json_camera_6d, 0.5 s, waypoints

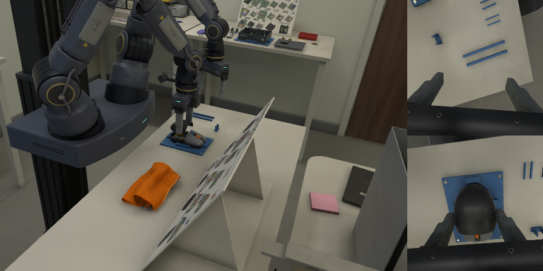R -64 -34 1167, -8 87 49, 37 -43 82, 65. L 28 -166 1314, -8 87 49, -69 -41 60, 99. Base. Camera 1413, 7 -87 -49
{"right": {"position": [-0.064, -0.034, 1.167], "rotation": [-0.924, -0.248, 0.292, 0.375, -0.426, 0.823], "gripper": 0.065}, "left": {"position": [0.028, -0.166, 1.314], "rotation": [-0.721, 0.293, -0.627, -0.688, -0.406, 0.601], "gripper": 0.099}, "base": [0.000, 0.000, 0.000]}

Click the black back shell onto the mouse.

{"right": {"position": [-0.066, -0.019, 1.175], "rotation": [-0.924, -0.242, 0.295, 0.374, -0.425, 0.824], "gripper": 0.060}, "left": {"position": [0.028, -0.166, 1.314], "rotation": [-0.721, 0.295, -0.627, -0.688, -0.405, 0.602], "gripper": 0.099}, "base": [0.000, 0.000, 0.000]}
